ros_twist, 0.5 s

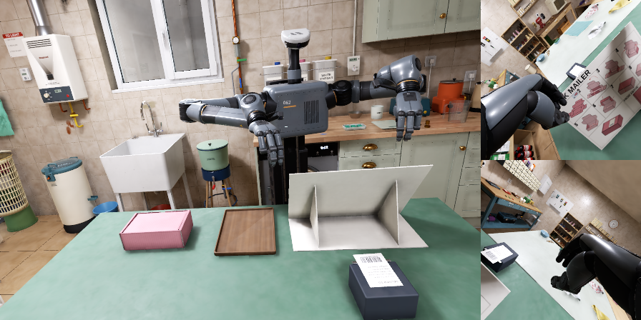R 615 -267 333, 43 0 -90, 90 1 43, 30, tips 17 24 123, 26 71 125, 6 70 124, -13 40 67. L 571 165 336, -2 1 -100, -89 45 2, 13, tips 17 -32 124, 25 -62 124, 6 -62 125, -13 -40 66. Base. Camera 1317 -448 614, -93 11 -35, 15 98 -10

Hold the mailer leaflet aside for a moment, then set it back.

right_twist: {linear: {x: 0.000, y: 0.000, z: 0.000}, angular: {x: 0.00, y: 0.00, z: 0.00}}
right_gripper: {position: 0.030}
right_thumb: {thumb_x: 0.000, thumb_y: 0.000, thumb_z: 0.000}
right_index: {index_x: 0.000, index_y: 0.000, index_z: 0.000}
right_middle: {middle_x: 0.000, middle_y: 0.000, middle_z: 0.000}
right_ring: {ring_x: 0.000, ring_y: 0.000, ring_z: 0.000}
left_twist: {linear: {x: 0.030, y: -0.114, z: -0.012}, angular: {x: 0.03, y: 0.07, z: 0.11}}
left_gripper: {position: 0.029}
left_thumb: {thumb_x: 0.000, thumb_y: 0.009, thumb_z: 0.000}
left_index: {index_x: 0.002, index_y: -0.011, index_z: 0.000}
left_middle: {middle_x: 0.000, middle_y: -0.011, middle_z: 0.000}
left_ring: {ring_x: 0.000, ring_y: 0.000, ring_z: 0.000}
cmd_vel: {linear: {x: 0.000, y: 0.000}, angular: {z: 0.000}}
